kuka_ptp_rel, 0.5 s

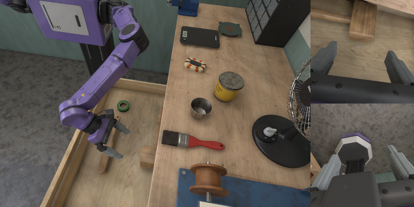R joints 140 43 60 97 88 114 -171, 480 -200 1028, 0 0 -100, 0 -100 0, 94. L joints 103 33 58 69 -72 -115 -16, 630 397 841, 6 71 -70, 100 -1 8, 94. Torso joints 621. Camera 886 530 1476, -59 -5 -81, -15 99 5

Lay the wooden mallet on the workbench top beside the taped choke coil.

R: PTP_REL {A1 -0.06, A2 0.01, A3 0.02, A4 0.10, A5 -0.01, A6 -0.10, A7 0.14}
L: PTP_REL {A1 -2.12, A2 0.63, A3 -0.04, A4 -1.84, A5 -2.60, A6 3.10, A7 -2.29}
